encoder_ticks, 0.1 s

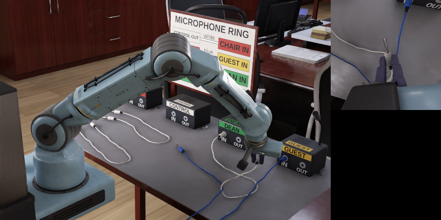R joints 62 50 26 91 1 39 -88, 536 -367 82, 41 19 -89, 41 -91 -1, 12. Torso joints 511. Base. Camera -639 -1116 814, 66 64 -39, 70 -71 1
2751,2617,2343,3086,2058,2486,1043,12,511,0,0,2048

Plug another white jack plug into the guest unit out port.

2684,2653,2267,2980,2093,2476,1178,0,511,0,0,2048
